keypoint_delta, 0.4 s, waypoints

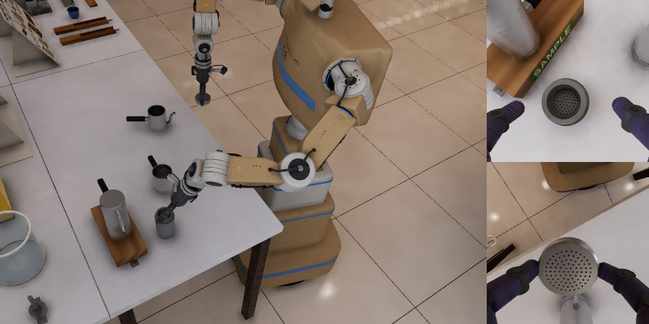R -76 1059 1281, 0 100 0, 1 0 -100, 53, tips 0 -35 146, 0 35 146. L -150 1074 771, -47 87 13, 37 6 93, 86, tips 0 52 146, 0 -51 147. Base. Camera 1965, 5 74 67, 100 -7 0

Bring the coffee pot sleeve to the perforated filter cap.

R501500500499499484499499515t500518496i500472493 L536508520510528447443446507t500501500i500498500
